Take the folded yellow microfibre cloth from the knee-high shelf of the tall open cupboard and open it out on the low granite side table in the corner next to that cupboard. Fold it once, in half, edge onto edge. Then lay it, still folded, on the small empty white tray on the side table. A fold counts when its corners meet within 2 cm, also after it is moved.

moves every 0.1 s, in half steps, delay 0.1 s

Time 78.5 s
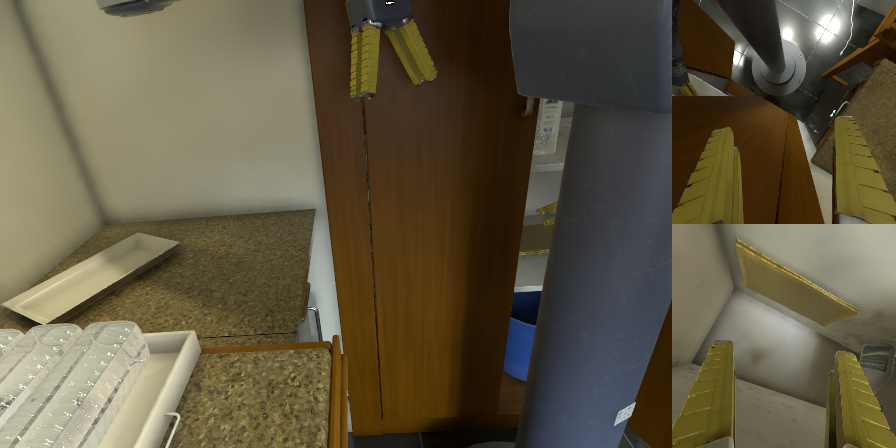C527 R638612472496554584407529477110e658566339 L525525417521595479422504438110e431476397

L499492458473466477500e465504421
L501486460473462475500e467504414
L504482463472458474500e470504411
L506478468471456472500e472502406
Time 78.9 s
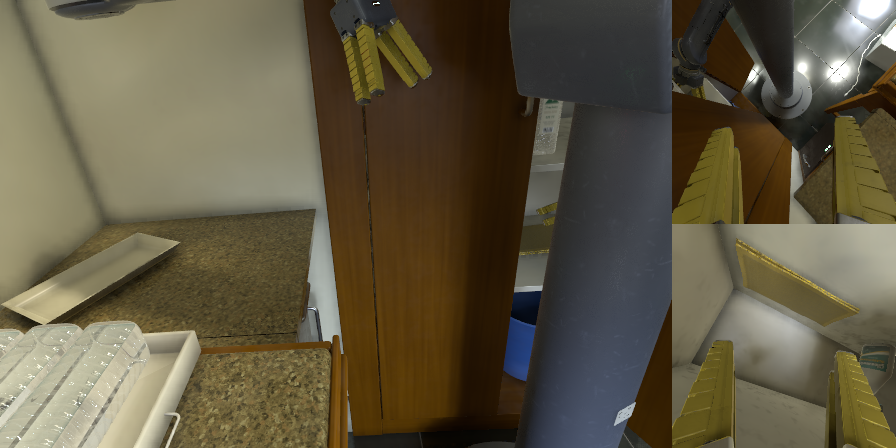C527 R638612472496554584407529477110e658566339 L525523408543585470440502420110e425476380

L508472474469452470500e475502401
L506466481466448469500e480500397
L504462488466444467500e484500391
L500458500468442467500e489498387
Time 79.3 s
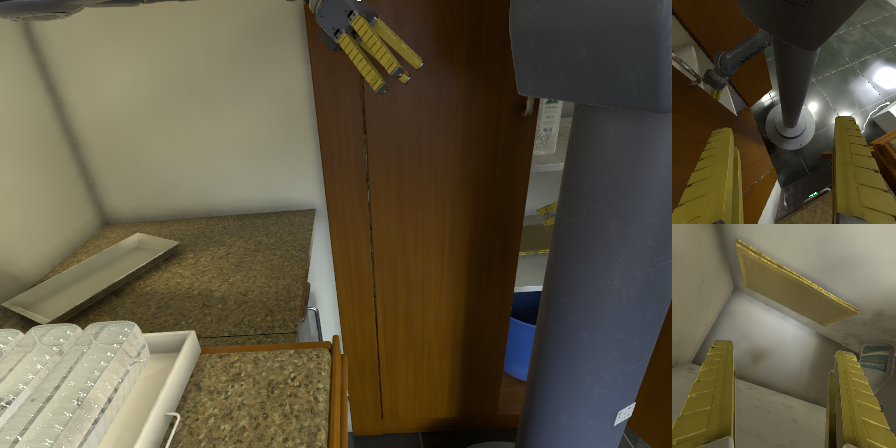C527 R638612472496554584407529477110e658566339 L527517403569567473471492405110e421476359

L494456508466438467500e495496386
L485454518465434465500e501494384
L475456527464432463500e508494381
L463458534464430463500e515492381
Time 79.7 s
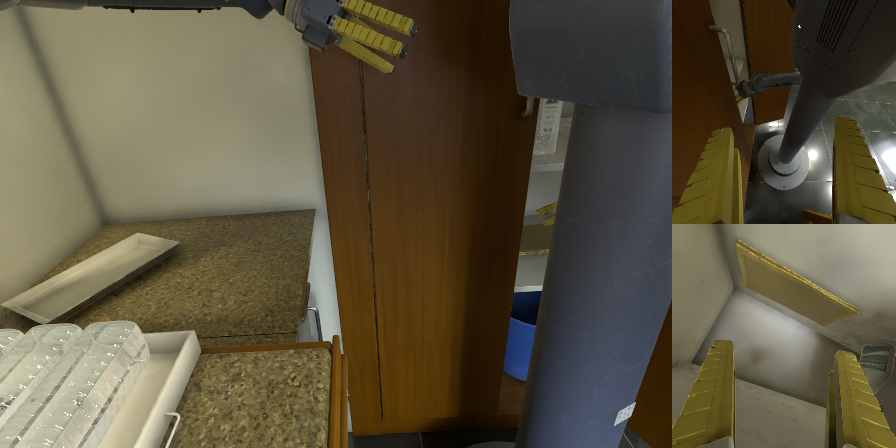C527 R638612472496554584407529477110e658566339 L525507406590544497511470405110e421475335

L450460538462430462500
L435464539464428462500
L419472540464426462500
L405480537464424462500
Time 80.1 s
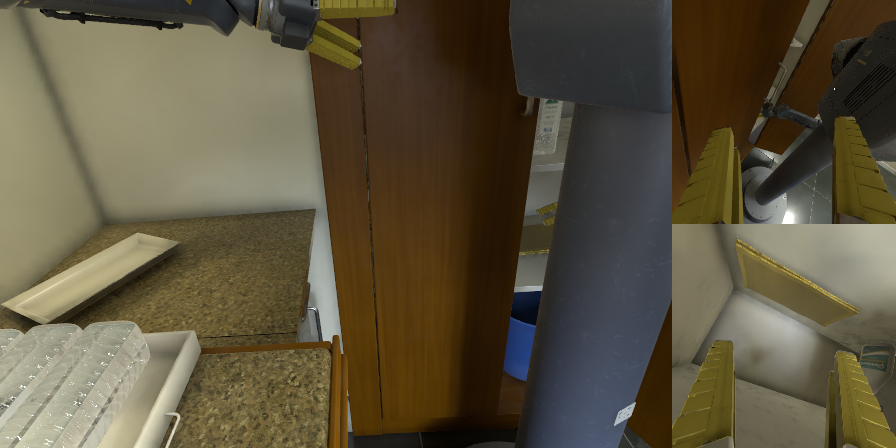C527 R638612472496554584407529477110e658566339 L513500413591523535542441431110e427472312

L394490530464424462500
L384498518466426461500e553484393
L375506504466426461500
L368514492468426460500
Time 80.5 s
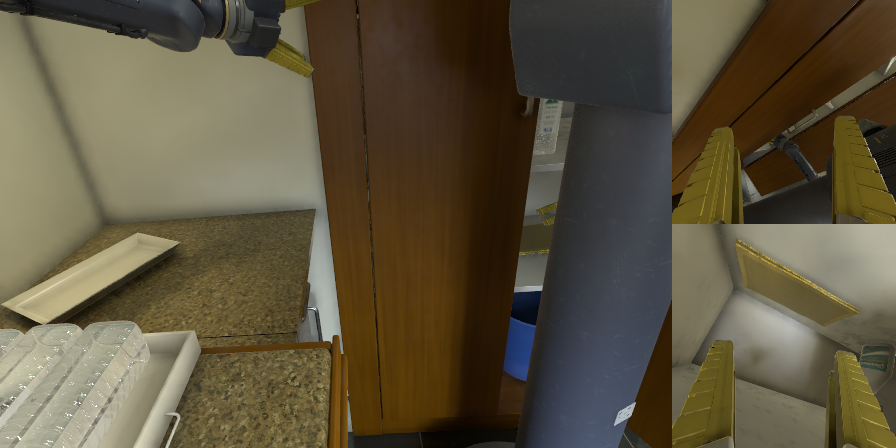C527 R638612472496554584407529477110e658566339 L491498418567514573547415474110e437469290

L368524477468426460500
L369530462469428460500
L374536446472430461500
L382540432475434462500
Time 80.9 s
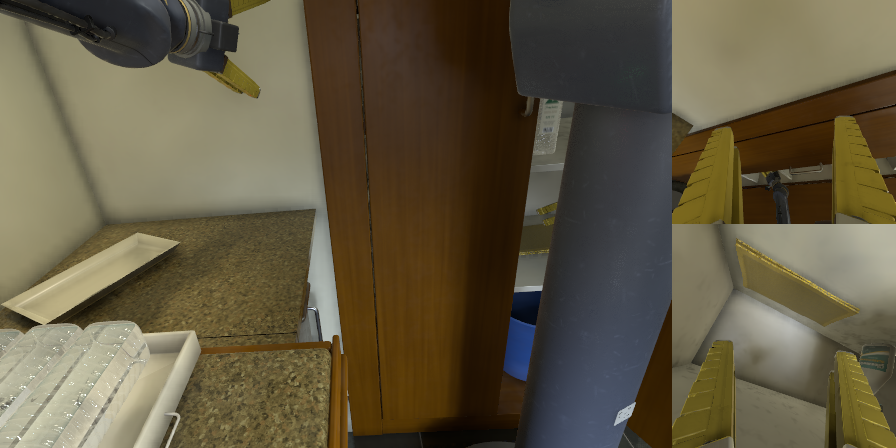C527 R638612472496554584407529477110e658566339 L464503412527520594522403514110e451465272

L391542423475436464500
L401546413477438463500
L415546406480440465500
L429544402480444467500
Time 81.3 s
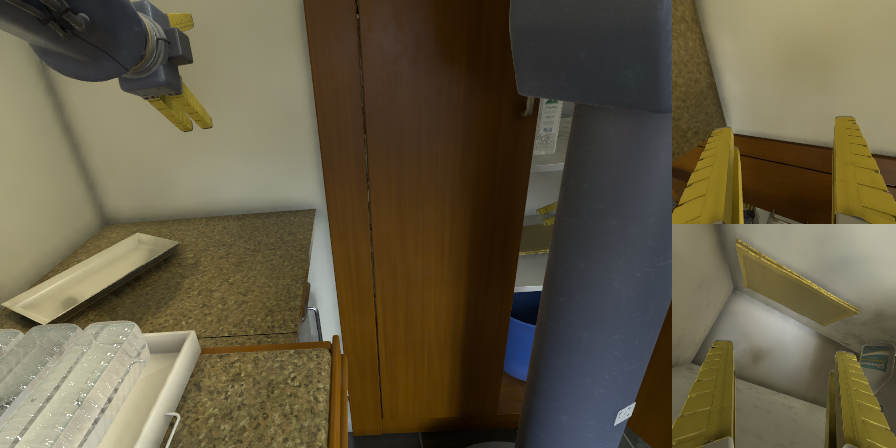C527 R638612472496554584407529477110e658566339 L442512395491533594485406532110e466461260

L441542402482448470500e566480457
L453540404484452472500e563488462
L463540405487456473500e561490467
L474536410487458475500e554486471
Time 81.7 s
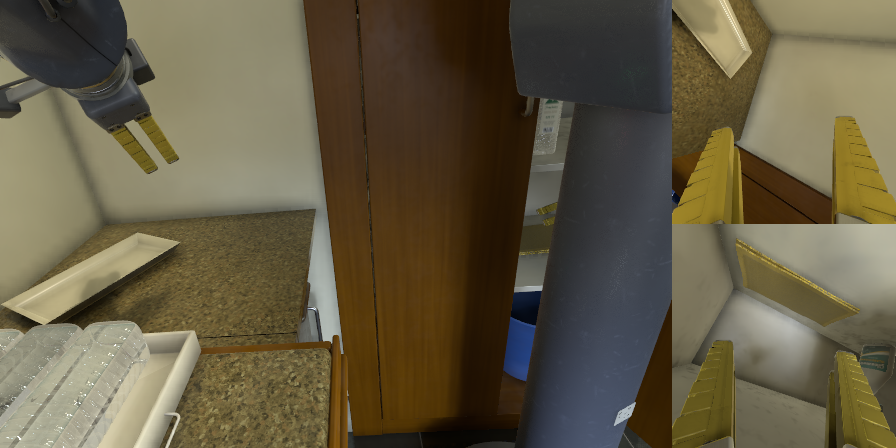C527 R638612472496554584407529477110e658566339 L430521375468548582453417530110e479457252

L480532416488462477500e549488477
L487526424490466478500e544488481
L492524433492472482500e539490485
L497520442493476485500
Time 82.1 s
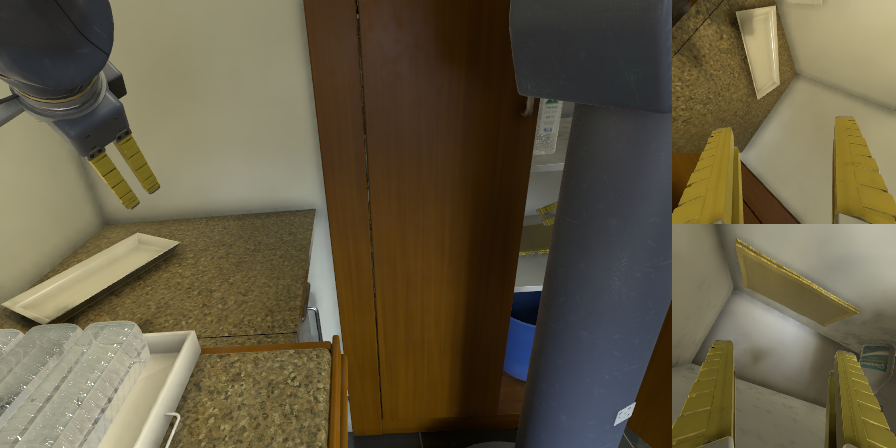C527 R638612472496554584407529477110e658566339 L427527358458559568434428521110e489455248

L499516452496480487500
L500512462496484489500
L499510473497488492500
L501506483497492497500e513506494
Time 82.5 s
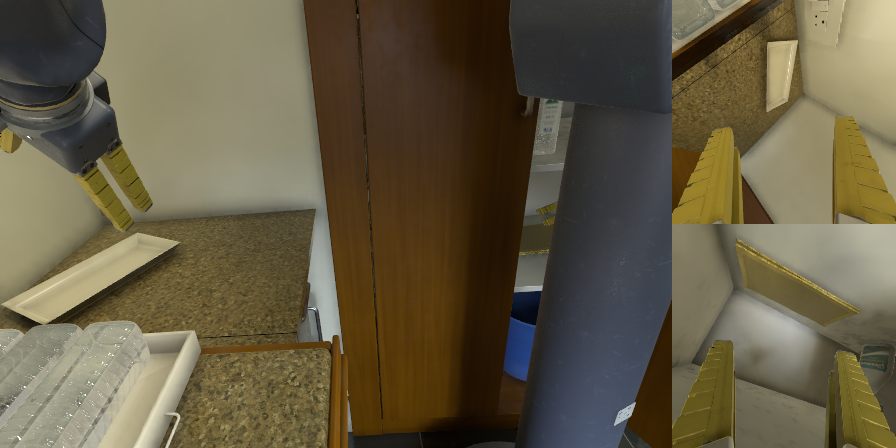C527 R638612472496554584407529477110e658566339 L427530348454565561425435514110e493452246

L499502492e507508496
Le502502499
hold
hold
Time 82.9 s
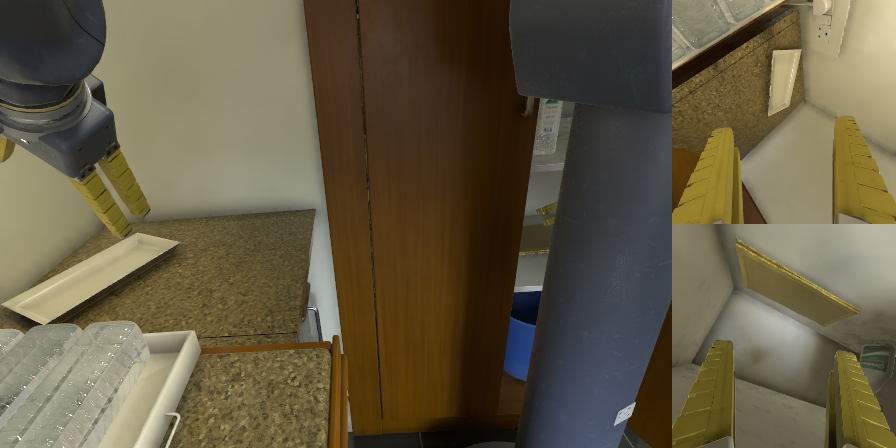C527 R638612472496554584407529477110e658566339 L427531347453566559424436512110e494453246

R509518508498504507494 L491516516492500496492
R520540516496510514482 L480536534484502491478
R531562530494516521500 L469556557474504486500
R537574536493520528470 L461568566469504483463e352502586
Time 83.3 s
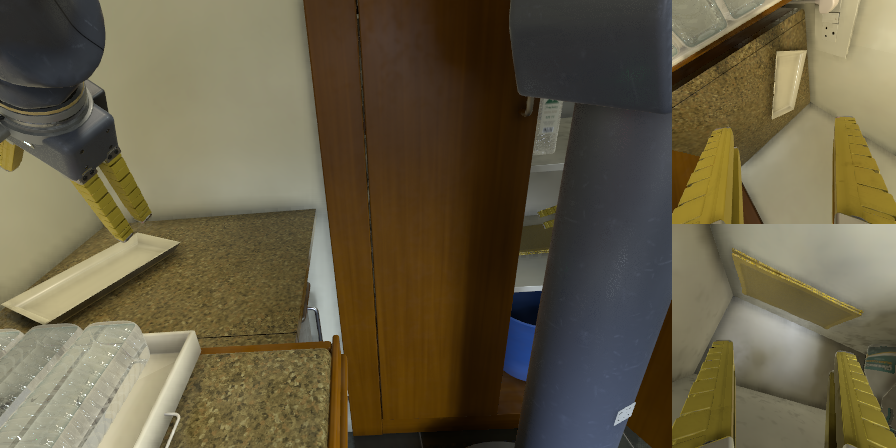C527 R641619476497556583404520483103e658568343 L423537353458574553421442519109e480453252

R546580548491522530500 L457574574464504482500e344506608
R552578559489522529477 L455574574464504482460e351510622
R555568570489522525500 L456576576463504483471e363520633
R559556579488522521485 L455576574463504483470e380538633
